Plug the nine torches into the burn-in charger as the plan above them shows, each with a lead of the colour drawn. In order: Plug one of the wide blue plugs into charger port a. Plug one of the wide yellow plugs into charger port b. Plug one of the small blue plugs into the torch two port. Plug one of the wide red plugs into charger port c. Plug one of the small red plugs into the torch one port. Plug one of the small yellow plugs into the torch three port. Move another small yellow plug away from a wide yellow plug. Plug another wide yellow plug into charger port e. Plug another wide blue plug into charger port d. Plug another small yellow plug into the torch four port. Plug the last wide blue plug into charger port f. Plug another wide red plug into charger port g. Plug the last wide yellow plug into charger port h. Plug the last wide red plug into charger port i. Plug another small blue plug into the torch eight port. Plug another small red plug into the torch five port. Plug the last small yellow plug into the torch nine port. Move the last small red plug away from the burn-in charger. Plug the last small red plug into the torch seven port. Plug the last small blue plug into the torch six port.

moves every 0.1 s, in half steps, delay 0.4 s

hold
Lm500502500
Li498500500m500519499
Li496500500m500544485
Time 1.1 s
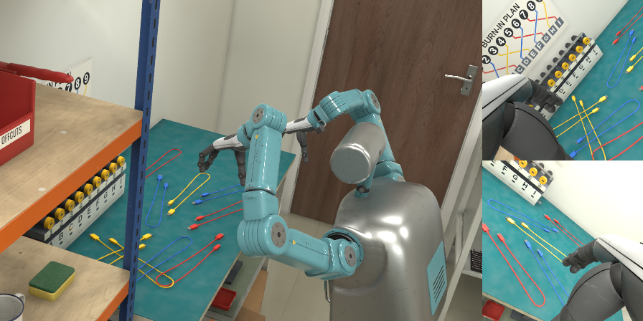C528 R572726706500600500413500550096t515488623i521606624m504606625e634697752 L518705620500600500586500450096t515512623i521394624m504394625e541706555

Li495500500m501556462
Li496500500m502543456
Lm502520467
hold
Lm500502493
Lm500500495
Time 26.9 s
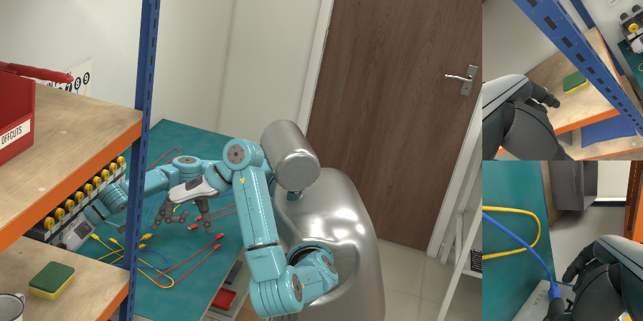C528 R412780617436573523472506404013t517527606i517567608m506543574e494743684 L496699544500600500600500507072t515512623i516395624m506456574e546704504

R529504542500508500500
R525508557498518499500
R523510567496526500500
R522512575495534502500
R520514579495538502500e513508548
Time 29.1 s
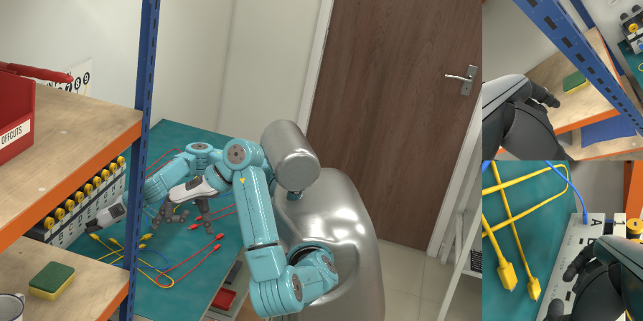C528 R431782655448573544436500423016t517526606i517569608m506543574e503747718 L496699544500600500600500507072t515512623i516395624m506456574e546704504

R500512500
hold
hold
Rt500503500i500497500
Rt500505500i500495500
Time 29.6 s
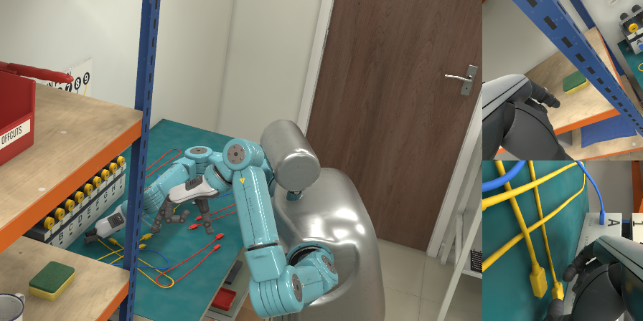C528 R431791655448573544436500423016t517526606i517569608m506543574e503751718 L496699544500600500600500507072t515512623i516395624m506456574e546704504

hold
Ri501495500
Ri500495500
Rt500501500i500495500
Rt500502500i500495500
Rt500503500i500495500
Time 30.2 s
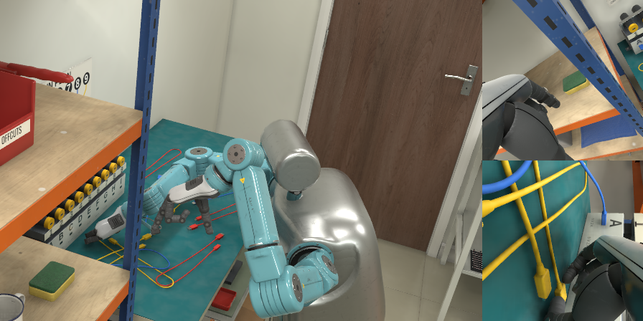C528 R431791655448573544436500423011t517529606i517566608m506543574e503751718 L496699544499600500600501507072t515512623i516395624m506456574e546704504

Rt500503500i500495500
Rt501502499i501496498
Rt501510494i502490493m500500497
Rt502517490i504483489
Rt502519489i504482488m500500497
Rt502520489i504481488m500500497
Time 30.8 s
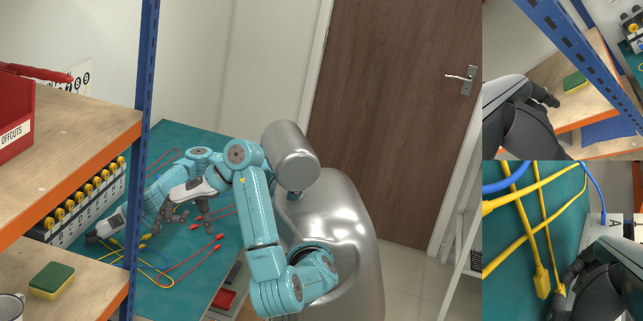C528 R431791655448573544436500423004t517532607i518560609m506543574e503751718 L496699544499600500600501507072t515512623i516395624m506456574e546704504

Rm500500497
Rm500500497
R500502500i504480487m500500497
hold
Rm500500497
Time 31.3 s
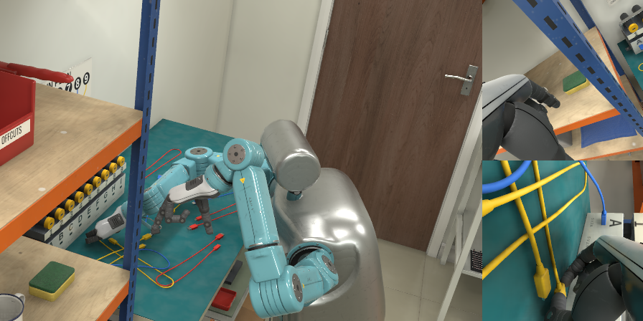C528 R431791655448573544436500423003t518533606i518560608m506543570e503751718 L496699544499600500600501507072t515512623i516395624m506456574e546704504

hold
Rm500500497
hold
R500498500
R500488500m500501499
R499470497t502518489i504482488
R499452493t502514492i503485491m500501499
R500440485500496500500t501510495i502489494m500501498
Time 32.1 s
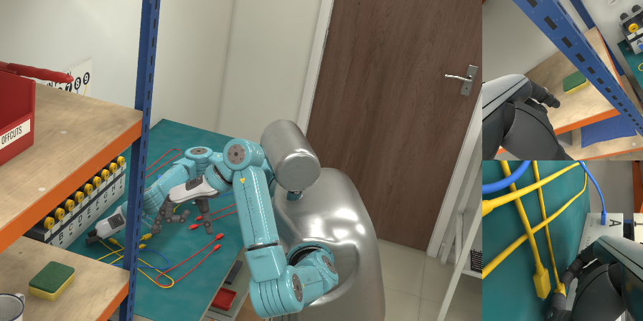C528 R431791655448573544436500423003t518533606i518559608m506543564e503751718 L496699544499600500600501507072t515512623i516395624m506456574e546704504

R501434477500490500500t501509495i502490494m500501499
R502432468500480500500
R502436462499474497500
R501448453499470497500e493466491
R501462444499468497500
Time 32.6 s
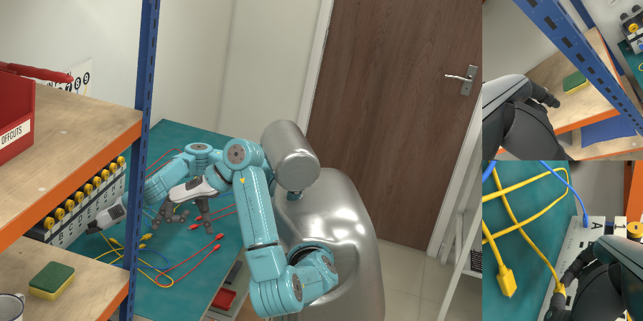C528 R431781653447573543438500422004t518533607i518559608m506545562e502747717 L496699544499600500600501507072t515512623i516395624m506456574e546704504

R501476438499468497500
R501488434499472497500t500510495i502489494m500500501
R495498438500480500500t500512494i502487493
R486504449500488500500t500509495i502490494
R477508467500494500500
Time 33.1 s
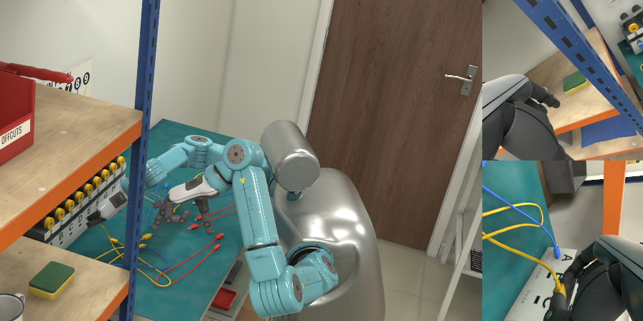C528 R431767640439574528459501409005t518533606i518559608m506545562e500739714 L496699544500600500600500507072t515512623i516395624m506456574e546704504

R467510487
R466510499
R472508506
R481504505
hold
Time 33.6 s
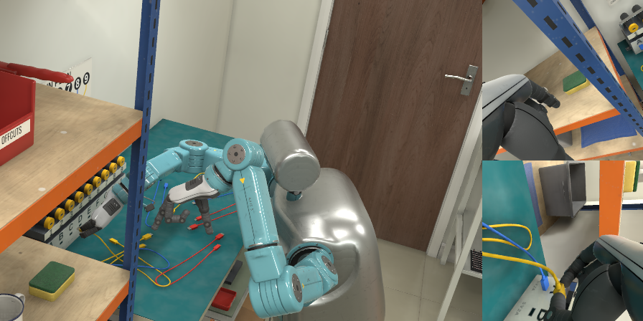C528 R428767627437575520472501404005t518533606i518559608m506545563e497738705 L496699544499600500600501507072t515512623i516395624m506456574e546704504

hold
hold
R500510500
R500518500
R499530502
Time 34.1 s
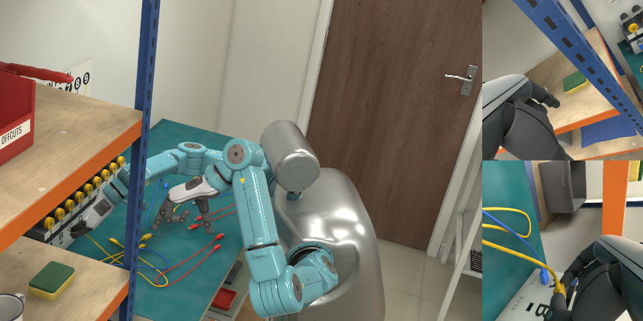C528 R422769628437575520472501404005t518533606i518559608m506545563e496739702 L496699544499600500600501507072t515512623i516395624m506456574e546704504

R497536501499500497500
R497540501e501512498
R498540499
R495534502501500498500
R488526504
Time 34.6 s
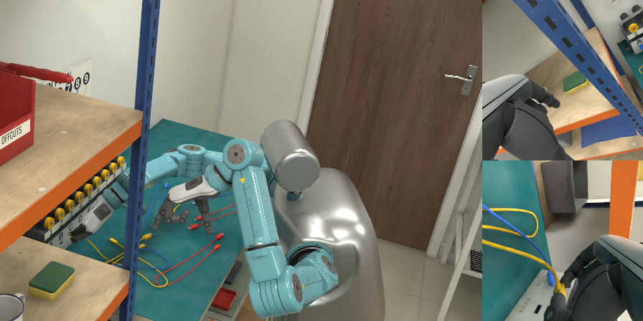C528 R422773628437575520472501404005t518533606i518559608m506545563e496741702 L496699544499600500600501507072t515512623i516395624m506456574e546704504

R480514507
R478508506
R483502506
R488500504
R492498503
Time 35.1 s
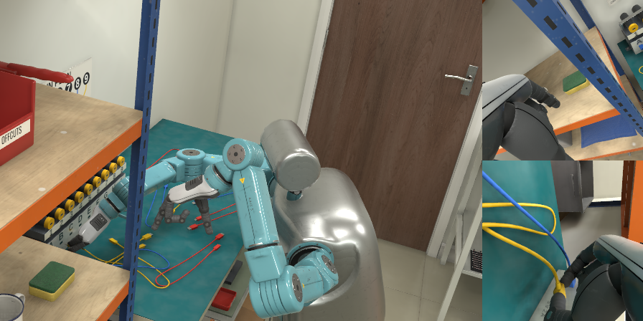C528 R420781628438576519472502404005t518533606i518559608m506545563e496745701 L496699544500600500600500507072t515512623i516395624m506456574e546704504

hold
R497500501t500511494i503488493
Rt500513493i503486492
Rt500515492i503485491
Rt500517491i501483489
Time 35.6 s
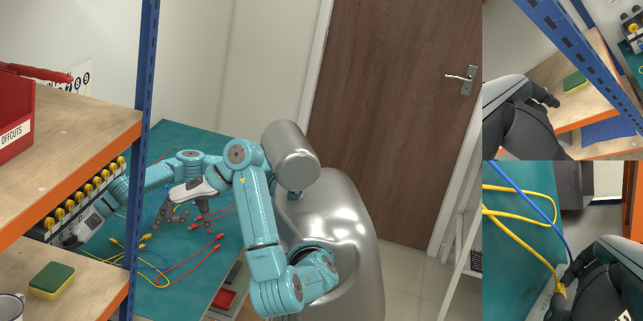C528 R417782630438576519472502404005t518533606i518559608m506545563e496745700 L496699544499600500600501507072t515512623i516395624m506456574e546704504

Rt501519489i503481487
Rt502520488
R499502502495500502500
R499502502488500504500
R499502502488500504500
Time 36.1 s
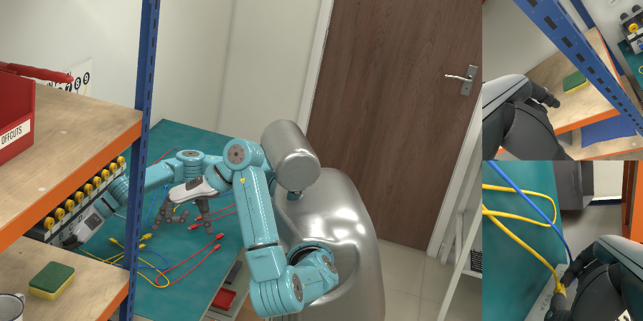C528 R417782630438576519472502404004t518533606i518559608m506545563e496745700 L496699544499600500600501507072t515512623i516395624m506456574e546704504

Rt501518490i503482488
R495502502t501519489i503481487
R493502501
R492502503i504480486
R490502504
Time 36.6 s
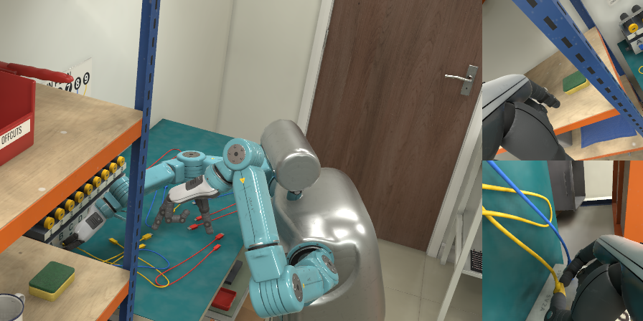C528 R417782630436576514472494404004t518533606i519559608m506545563e497747702 L496699544499600500600501507072t515512623i516395624m506456574e546704504

R489504506
R487504506
hold
hold
hold
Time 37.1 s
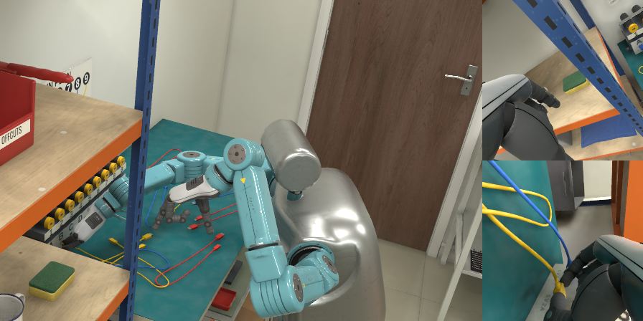C528 R416782630436576514472494404004t518533606i519559608m506545563e497747702 L496699544499600500600501507072t515512623i516395624m506456574e546704504

hold
R491502507
R488502508503498499500
R487502510507496494500
R487500510507496494500
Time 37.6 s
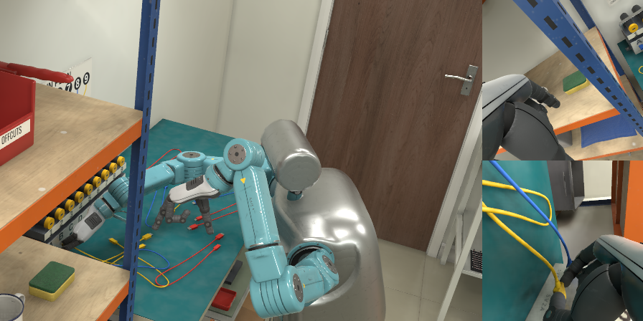C528 R416782630436576514472494404004t519533606i519559608m506545563e497747702 L496699544499600500600501507072t515512623i516395624m506456574e546704504

R488502508
hold
hold
hold
R488502508504500500500
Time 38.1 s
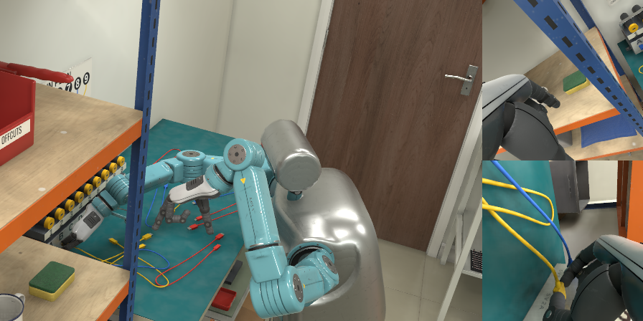C528 R415782630438577515475498403004t519533606i519559608m506545563e496746701 L496699544499600500600501507072t515512623i516395624m506456574e546704504

R486502509
R486502509504500500500
hold
hold
hold
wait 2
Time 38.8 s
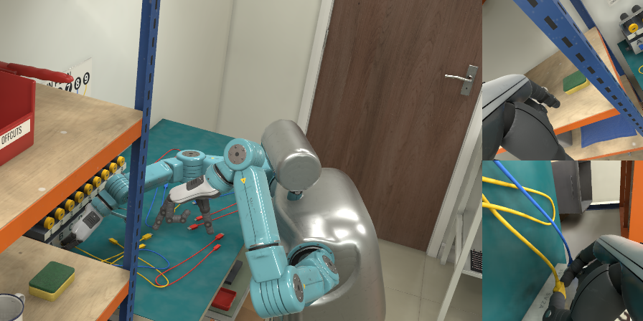C528 R415782630438577515476500403004t519533606i519559608m506545563e496745700 L496699544499600500600501507072t515512623i516395624m506456574e546704504

hold
hold
hold
hold
hold
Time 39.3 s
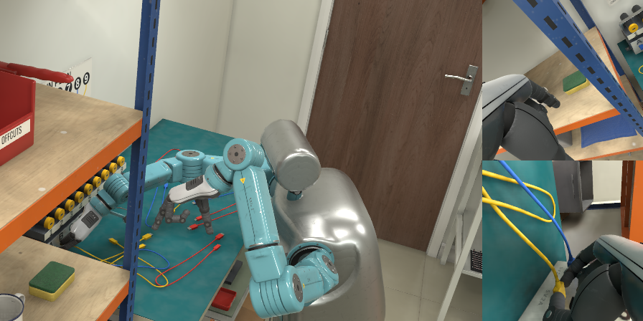C528 R414782630438577516476501403004t519533606i518559608m506545563e496745700 L496699544499600500600501507072t515512623i516395624m506456574e546704504

hold
R493502506502502501500
R491502507501502503500
R491502507501502503500
hold
hold
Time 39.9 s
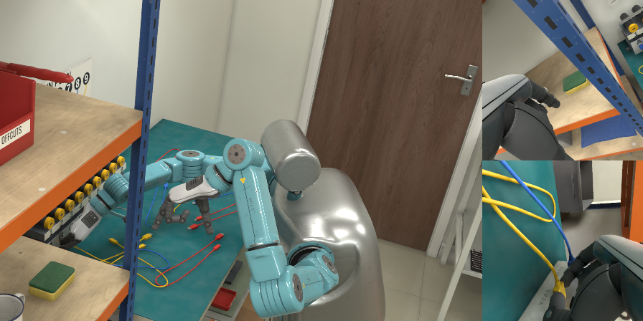C528 R414782631438577516476501403004t519533606i518559608m506545563e496745699 L496699544499600500600501507072t515512623i516395624m506456574e546704504

R488502508
R487502510501502503500
hold
hold
R495502507
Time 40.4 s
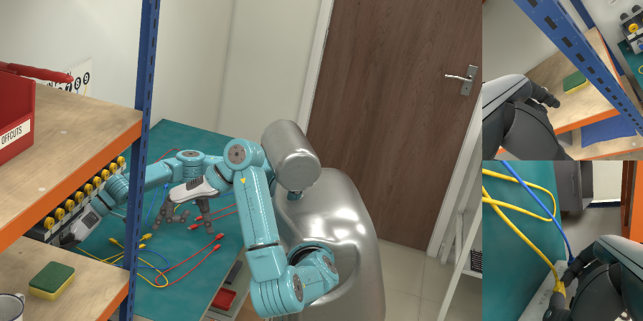C528 R414782630437576517475501403004t519533606i518559608m506545563e496745699 L496699544499600500600501507072t515512623i516395624m506456574e546704504

R502502505t499520488i504481488
hold
R500502504
hold
hold
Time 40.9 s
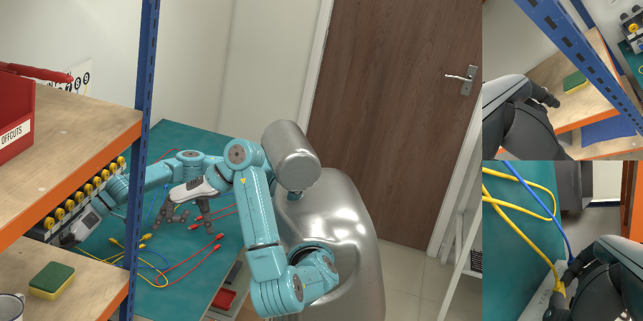C528 R414782630437575518474501403004t519533607i519559608m506545563e496745700 L496699544499600500600501507072t515512623i516395624m506456574e546704504

R501502503
R503502503
hold
hold
R504500501
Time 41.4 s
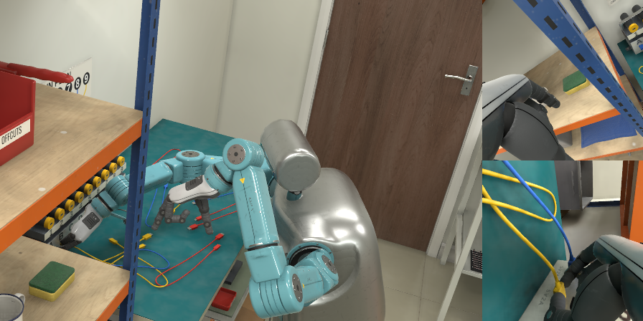C528 R414782631437575518474501403004t518533607i518559608m506545563e496746700 L496699544499600500600501507072t515512623i516395624m506456574e546704504

R506500502
hold
Ri505480485
hold
hold
R509502499
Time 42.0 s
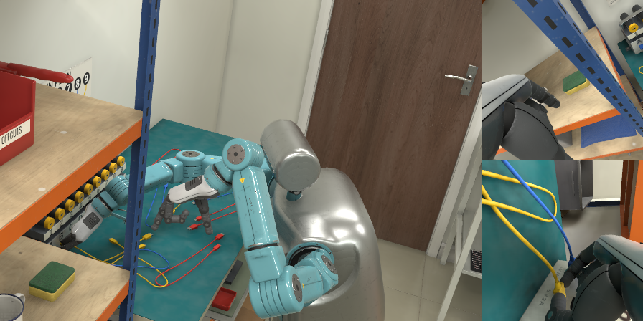C528 R415782631437575518474501403004t517533607i518559609m506545563e496746700 L495699544500600500600500507072t515512623i516395624m506456574e546704504

R514502497
R524500494
R530500490e502494512
R530498488
R528496490
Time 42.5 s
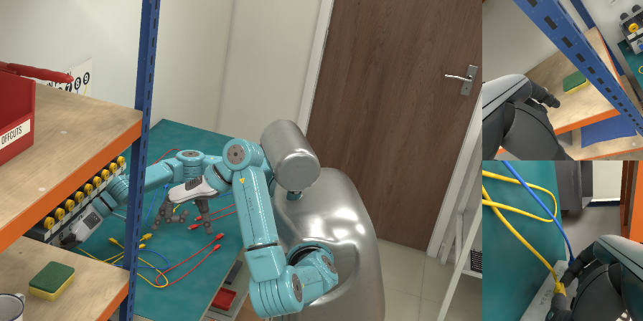C528 R415782631437575518474501404004t516533607i518560609m506545563e496746701 L495699544500600500600500507072t515512623i516395624m506456574e546704504

Rt505518489i504481487
R503502499t504514492i503485490m500500499
Rt504509494i503488492
Rt503508495i501490493
Ri499490494
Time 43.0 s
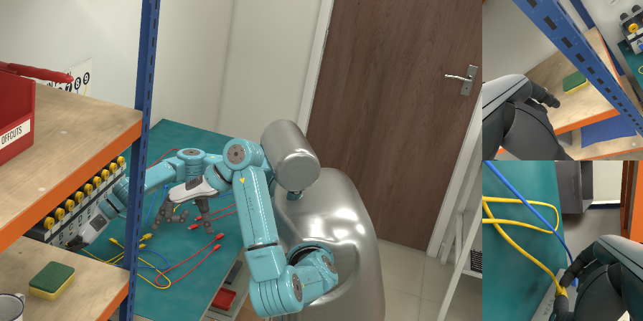C528 R420782629437575518474501403004t514533607i518559609m506545563e497745703 L496699544499600500600501507072t515512623i516395624m506456574e546704504

hold
hold
hold
R496500499499500497500
R494500498500498494500
